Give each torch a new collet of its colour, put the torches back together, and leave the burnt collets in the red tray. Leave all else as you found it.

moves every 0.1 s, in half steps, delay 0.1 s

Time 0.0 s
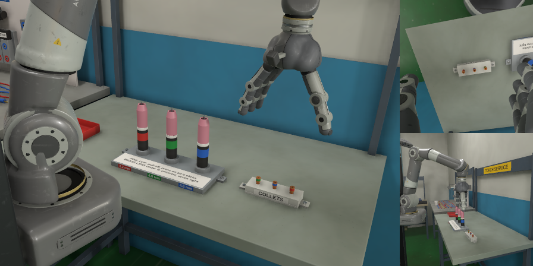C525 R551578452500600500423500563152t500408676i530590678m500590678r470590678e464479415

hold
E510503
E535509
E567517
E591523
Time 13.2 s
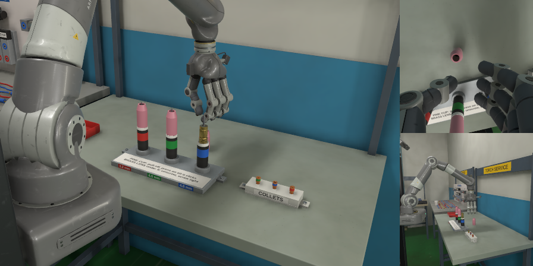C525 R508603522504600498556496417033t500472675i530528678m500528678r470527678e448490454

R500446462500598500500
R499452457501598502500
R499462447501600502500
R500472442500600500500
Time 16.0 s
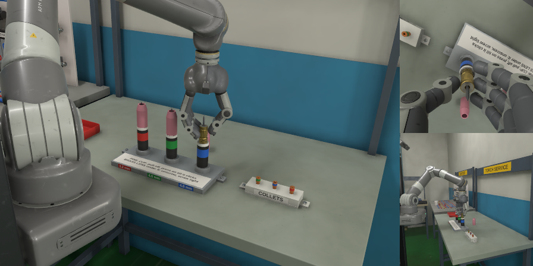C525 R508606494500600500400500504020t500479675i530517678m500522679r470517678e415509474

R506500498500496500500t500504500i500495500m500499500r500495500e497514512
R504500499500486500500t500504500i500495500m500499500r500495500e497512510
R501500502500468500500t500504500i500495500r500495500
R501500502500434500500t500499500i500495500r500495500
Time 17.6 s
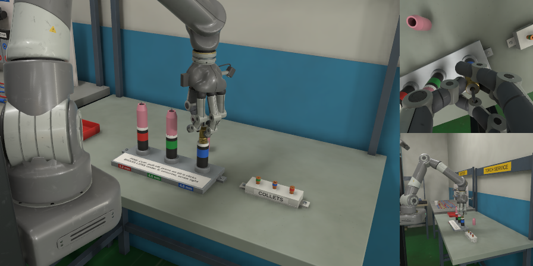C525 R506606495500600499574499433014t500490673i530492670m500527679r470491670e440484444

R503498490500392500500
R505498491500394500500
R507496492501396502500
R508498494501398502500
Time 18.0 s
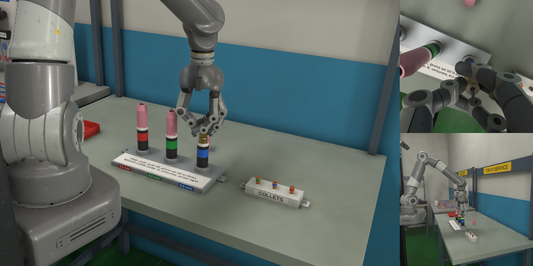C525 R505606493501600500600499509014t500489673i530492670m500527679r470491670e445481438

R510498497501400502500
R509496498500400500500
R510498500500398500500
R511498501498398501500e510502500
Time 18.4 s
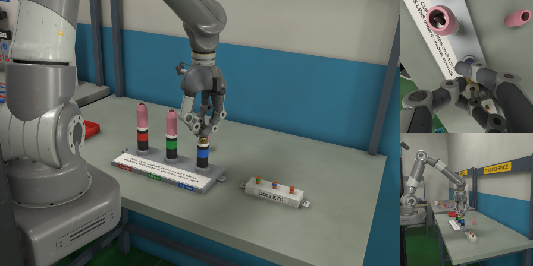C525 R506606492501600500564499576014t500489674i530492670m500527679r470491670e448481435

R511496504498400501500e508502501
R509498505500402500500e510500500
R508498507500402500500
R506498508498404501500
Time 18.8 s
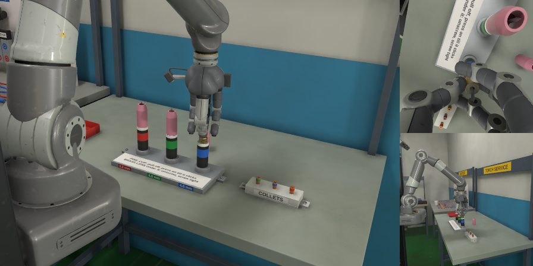C525 R508606491501600500493500600014t500489674i530492670m500527679r470491670e450480434

R505498509498404501500m500469488
R502498509500402500500
R500498510500402500500
R497498510498402501500
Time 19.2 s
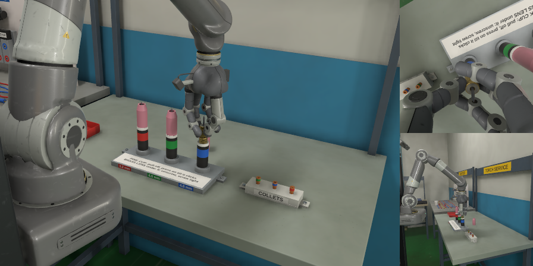C525 R509606492501600500427500568014t500489674i530492670m500527679r470491670e453481433

R497498510498400501500
R495498509500398500500
R493498508500398500500
R494498505500422500500
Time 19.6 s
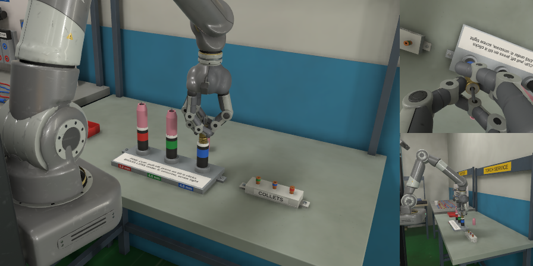C525 R510606493500600500400500508014t500489674i530492670m500527679r470491670e455481432

R491498502500458500500t500527485m500468488
R493498501500480500500
R493498501500486500500
R492498499498486501500
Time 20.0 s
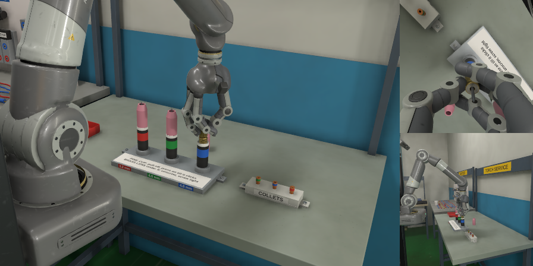C525 R510606494500600500406500466014t500490674i530492670m500527679r470491670e456481432

R492498499498486501500
R493498498500486500500
R493498498500486500500e507500489
R493500498500486500500e519500482
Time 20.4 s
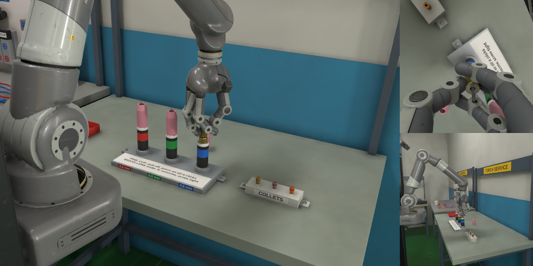C525 R510606494501600500411501455014t500489674i530492670m500527679r470491670e457481431

R493500498498486501500e525500477
R492498496498486501500e527500476
R492500496500486500500e529500475
R492500496501486502500e530502474
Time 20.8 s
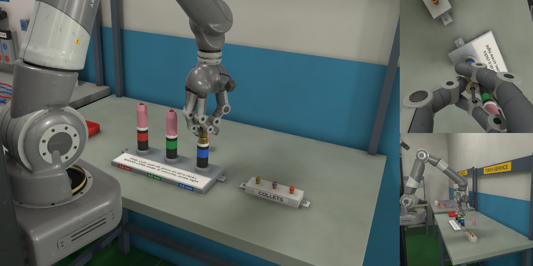C525 R509606495501600500417500444014t500490674i530492670m500527679r470491670e464481426

R492500496500488503500i500499500m500467487r500499500e531504475
R492498496498488501500e530504476
R493498495e516502485
Re502500493
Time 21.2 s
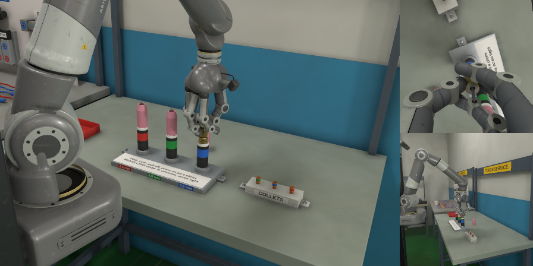C525 R509606495501600500423500436014t500490674i530491670m500527679r470490670e470482422

hold
hold
Rt500519490m500476492
R492498493t500506498m500493498
R488498492501504502500t500499500i500501500m500501500r500501500
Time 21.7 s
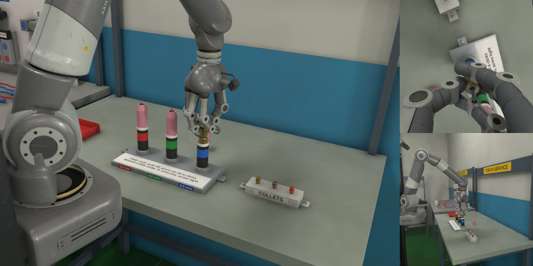C525 R509606495501600500423500436015t500489674i530491670m500527679r470490670e470482422

R487500490501506502500t500498499i500503500m500502500r500503500
R490500490498516501500t500499499i500504501m500504500r500504501
R493502495498532501500t500500498i500507501m500505500r500507501
R495502497498562501500t500492499i500523505m500508499r500522505
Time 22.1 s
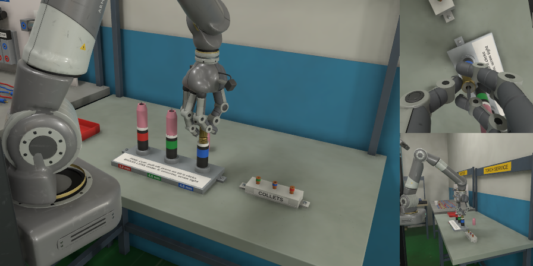C525 R508605494501600500416501445026t500482676i530495670m500531679r470494671e468482422

R496502495498592501500t500490499i500525506m500504499r500524506
R496502495500604503500t500490500i500521506m500499499r500522506
R499502498500604500500t500496500i500512503m500495499r500513503
R500502500500600500500t500500501i500506502m500493500r500507502
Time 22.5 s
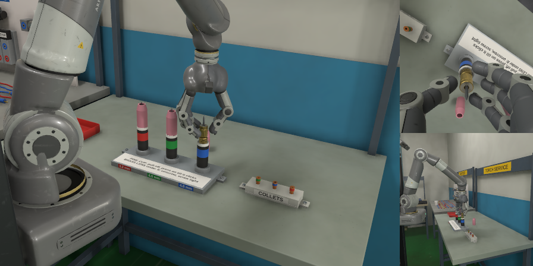C525 R508606494500600500401500516037t500472675i530520677m500532678r470520677e465481423

R500500500500598500500i500503501m500493500r500504501
R499500498500598500500i500502501m500494500
R499500498500598500500
R500500500500598500500
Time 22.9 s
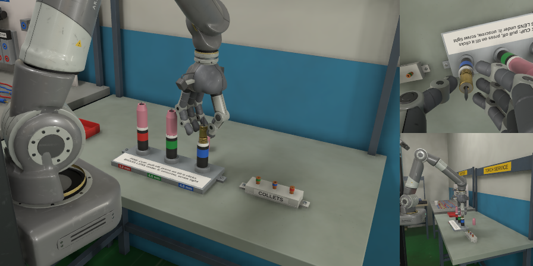C525 R507606493500600500439500579028t500473676i530523678m500525678r470523678e463481425

R500500500500598500500
R500500500500598500500
R500500500500596500500
R500500500500596500500
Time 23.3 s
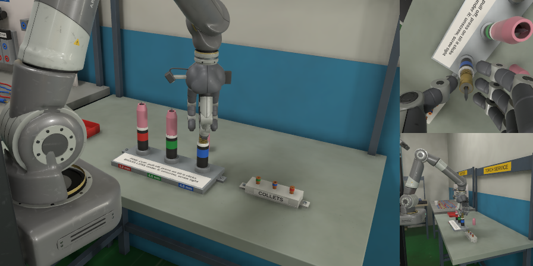C525 R507606493500600500500500600028t500473676i530523678m500525678r470523678e462481426

R500500500500598500500
R500500500500598500500
R500500500500596500500
R500500500500596500500
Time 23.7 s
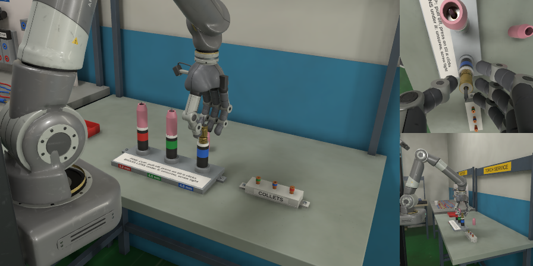C525 R508606494500600500568500573028t500473676i530523678m500525678r470523678e460481427

R500498500500598500500
R500498500500598500500
R500500500500596500500
R500500500500596500500
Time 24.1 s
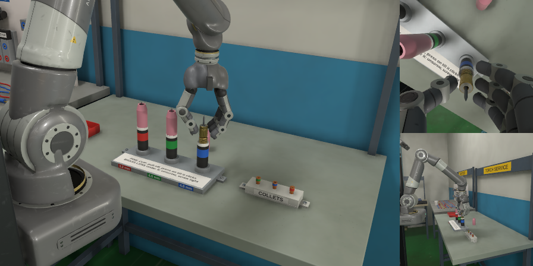C525 R508606494500600500600500498028t500473676i530523678m500524678r470523678e458481429

R500500500499598498500
R500500500499598498500
R500500500500598500500
R500500500500596500500
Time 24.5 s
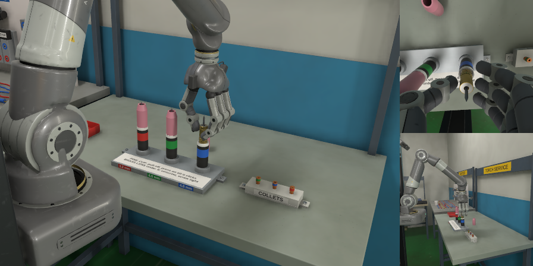C525 R508606494500600500571500430028t500474676i530524678m500524678r470523678e457481430

R500500500500596500500
R500500500500598500500
R499500498499598498500
R500500500499596498500
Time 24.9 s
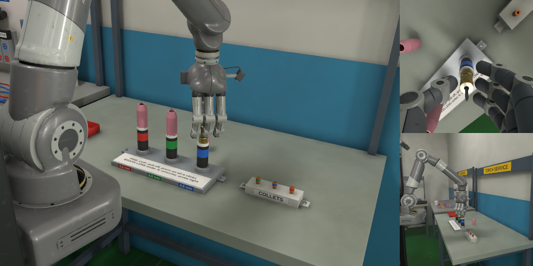C525 R508606493500600500514500401028t500474676i530524678m500524678r470523678e456481431

R500500500500596500500
R500500500500598500500
R500500500500592500500
R500500500500562500500
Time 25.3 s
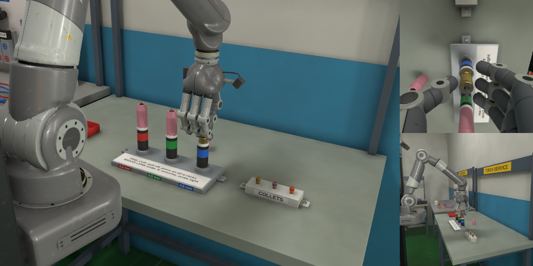C525 R508606494500600500436500423028t500474676i530524678m500524678r470523678e454481433

R500500500500532500500
R502500499499520498500
R500500500499516498500e491500507
R498500501500516500500e478502517
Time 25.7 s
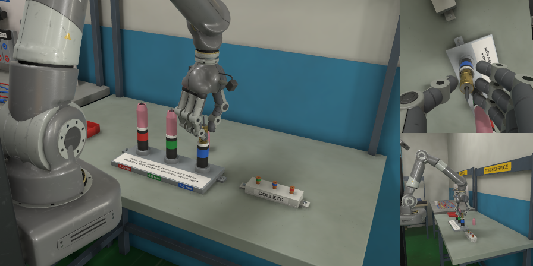C525 R508606493500600500423500436028t500474676i530524678m500524678r470523678e453481433

R499500498500516500500e470504524
R500500500500516500500e467504526
R500500500500518500500e468506528
R500500500500518500500e468508528
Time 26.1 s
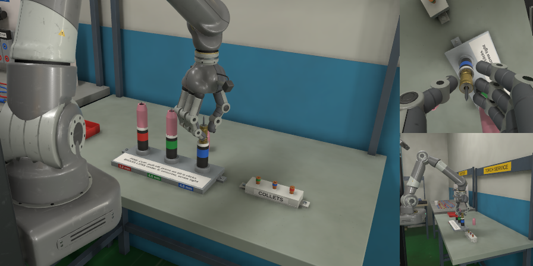C525 R507606494500600500415500448028t500474676i530524678m500524678r470523678e446482439

R500500500500516500500e470510526
R500500500500516500500e470510526
R500500500500518500500e471512528
R500500500500520500500e466514532
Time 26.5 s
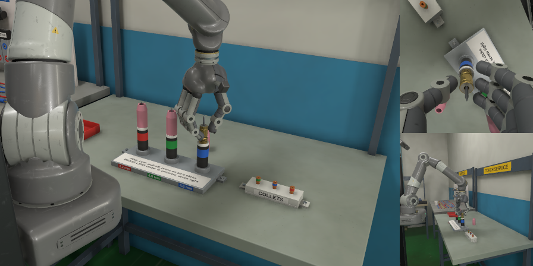C525 R507606493500600500408500460028t500474676i530524678m500524678r470523678e439484445

R500502500500530500500e450528550
R500502500500540500500e433544571
R500500500499546498500e425558580
R500500500499548498500e429572584
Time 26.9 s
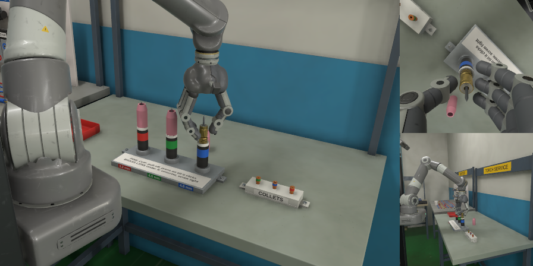C525 R507606493500600500401500483028t500474676i530524678m500524678r470523678e430490454

R500500500500540500500e443570573
R501500502500520500500
hold
hold
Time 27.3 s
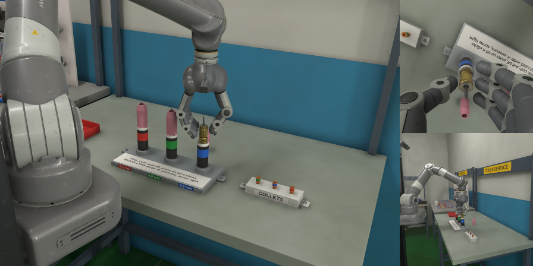C525 R507606494500600500400500506028t500474676i530524678m500524678r470523678e418502468

hold
Rt500507500i500493500m500494500r500493500e495508507
R502500499t500502500i500499500m500499500r500499500e492514512
R502500499500498500500t500510497i500495499m500495499r500495499e494514512
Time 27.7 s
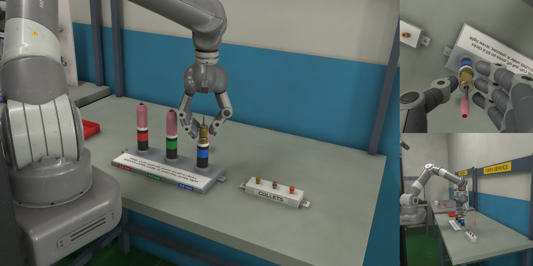C525 R508606494500600500400500506021t500477676i530520678m500522678r470520678e417504470

R504500499t500522491i500489496m500488496r500489496e496514514
R504500499t500533483i500482493m500481493r500482493e496516514
R504500499500496500500t500532482i500484493m500479492r500484493e499512511
R500500500500486500500t500529484i500489496m500475491r500489496e503500500
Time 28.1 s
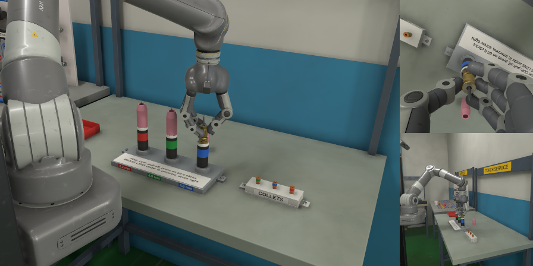C525 R509606493500600500400500504015t500486673i530505672m500524678r470505672e417507473

R498498501500468500500t500527485m500472490
R496498501500434500500t500526486r500498500
R494500502500404500500t500526486m500470489r500499500
R494498502502390499500r500499500
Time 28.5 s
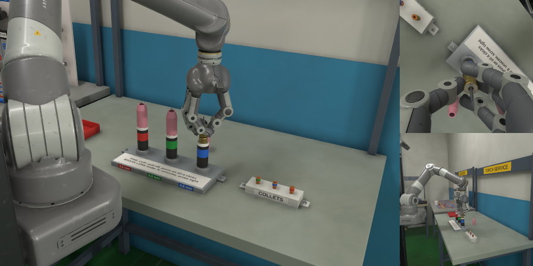C525 R509606494500600500409499459015t500487673i530500670m500525678r470500671e422500467

R493498501502386499500
R492498499500386500500
R493498498500386500500
R495500497502386499500i500499500m500469488r500499500
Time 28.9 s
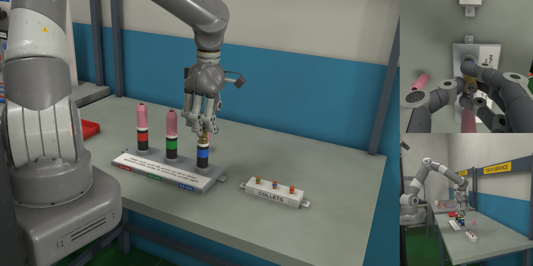C525 R508606495499600499472499404015t500487673i530500670m500525679r470499671e431490455

R493498495502386499500
R495498494502386499500
R497500492500386500500
R498498494500386500500
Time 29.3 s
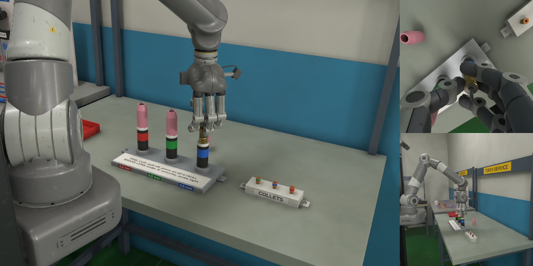C525 R506606495500600499555499417015t500487673i530499670m500525679r470498670e438485446

R499498493501386502500t500525487
R501498492503388500500
R502498493503392500500t500524488i500500501r500501501
R503498495501394502500
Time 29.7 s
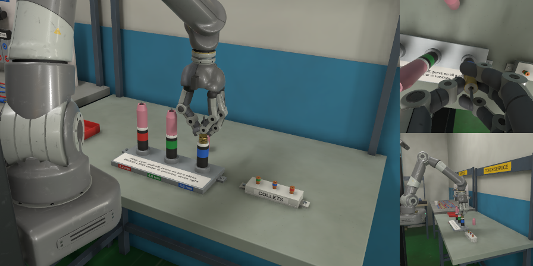C525 R506606494501600500599499486015t500487673i530499671m500525679r470498671e444482439

R506500495500396500500t500522489i500501501m500469489r500501501
R505498496500396500500t500521490i500502501m500470489r500502501
R506498498501396502500t500520491m500471490
R507500499501396502500t500518491i500503501m500472489r500503501
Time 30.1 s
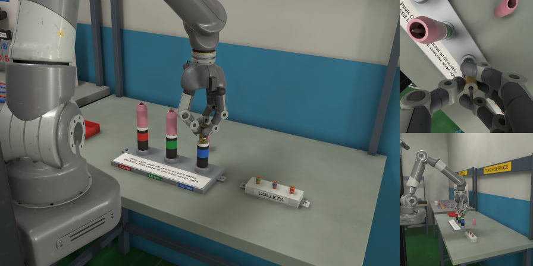C525 R506606492500600500580500560015t500487674i530500672m500525679r470500672e448481435

R507500499500396500500t500517492i500503501m500473490r500503501
R506500501500398500500t500515493i500503501m500474490r500503501
R506500501500398500500i500502501r500502501e507500499
R505500503500400500500
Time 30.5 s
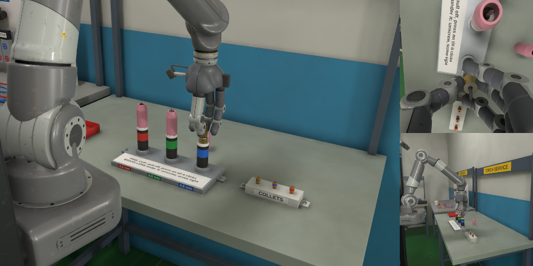C525 R507606492500600500515500599015t500486674i530503673m500525679r470503673e450480434

R504500505500402500500t500517492i500499500m500473490r500499500
R502500503500402500500
R502500503500402500500
R501500504500402500500
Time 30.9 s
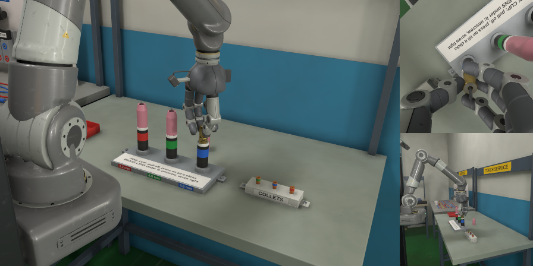C525 R508606492500600500451500587015t500486674i530503673m500524679r470503673e452480433

R501500504500402500500
R499500506499402498500t500516493r500501500
R499500506499402498500
R498500504500400500500i500501500
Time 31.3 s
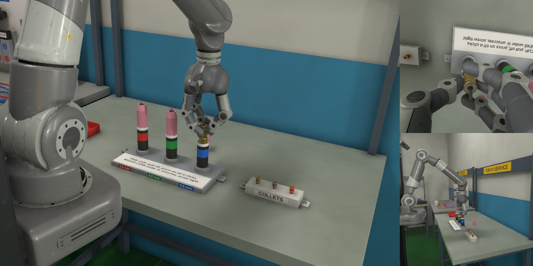C525 R509605493500600500405500530015t500486675i530502673m500524679r470503673e454481432

R498500504500402500500i500501501r500501501
R497500502500430500500t500516494
R497500500500464500500
R497500500500482500500
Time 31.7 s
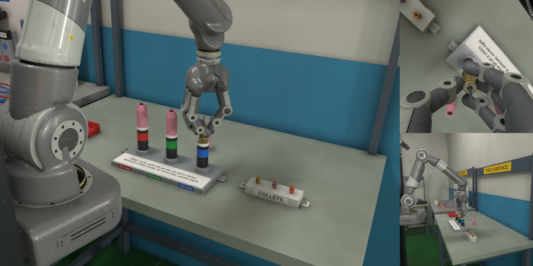C525 R509605494500600500404500471015t500485675i530503674m500524679r470504674e456481431

R497502500500486500500t500514494i500501500m500475491
R497502500500486500500t500512495i500502501m500479493r500501501
R497500500500486500500t500511496m500480493r500502501
R497502500500486500500t500510496i500502501m500478492r500502501
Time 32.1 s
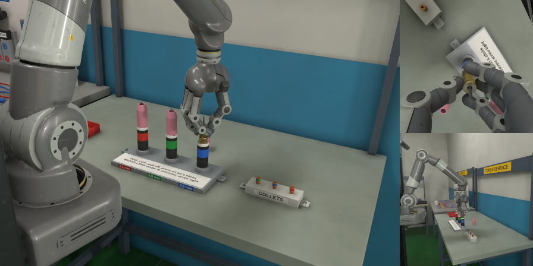C525 R509605494500600500409500459015t500485675i530505674m500524679r470505674e456481431

R497502500500486500500t500509496e509502493
R499502498500486500500t500509497i500502501r500502501e519502485
R499502498500486500500m500479493e526500482
R500502500500484500500r500501500e532500480
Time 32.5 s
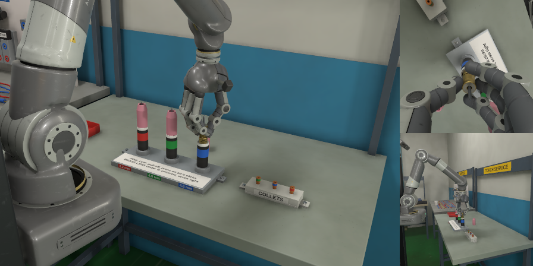C525 R508605494500600500414500449016t500484676i530507675m500523679r470507675e460481428

R500502500500484500500e534504478
R500502500500486500500t500509496i500501500m500481493r500501500e533506477
R500502500500486500500t500509497e534506478
R500502500500488500500i500501500e532504480
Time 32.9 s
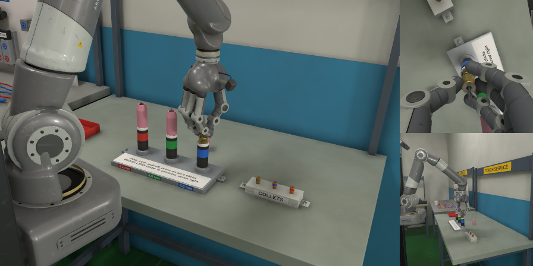C525 R508605494500600500421500439016t500483676i530507675m500522679r470507675e467481423

R500500500500494500500t500510496m500480492
R500500500500498500500
Rt500512496i500498500m500479492r500499500
Rt500512495i500498499r500498499
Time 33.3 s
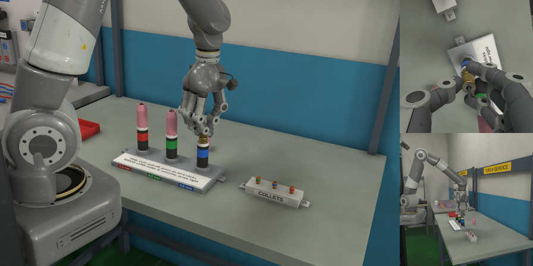C525 R508605494500600500423500436016t500483676i530506675m500522679r470506675e469482422

Rt500509497m500485495r500499500
Rt500502499i500501500m500495499
R499502498t500499500i500503501m500501500r500502501
R496502495500502500500t500497500i500504501m500502500r500504500
R495500494500506500500t500497500i500505501m500503500r500505500
R496500495500516500500t500496499i500507500m500504499r500507500
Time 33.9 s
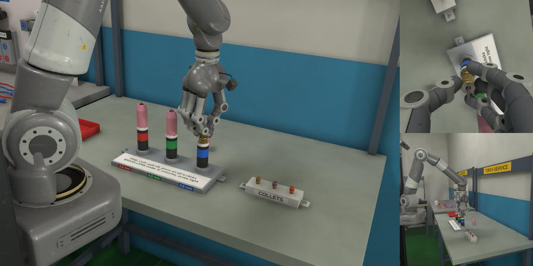C525 R508605494500600500422500438022t500479676i530510676m500525679r470510675e468481421

R499500498500532500500t500493499i500511501m500504499r500511502
R500500500500564500500t500493499i500511502m500500499r500511502
R498500501500590500500t500496500i500508502m500497500r500508502
R498500501500600500500t500499500i500505501m500497500r500505501
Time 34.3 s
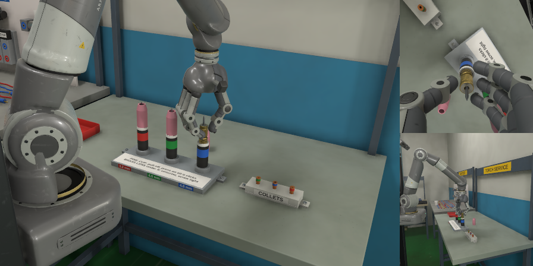C525 R507605493500600500402500479030t500473676i530521677m500526678r470521677e466481422

R500500500500602500500
R500500500500600500500t500501500
R500500500500598500500
R500500500500598500500
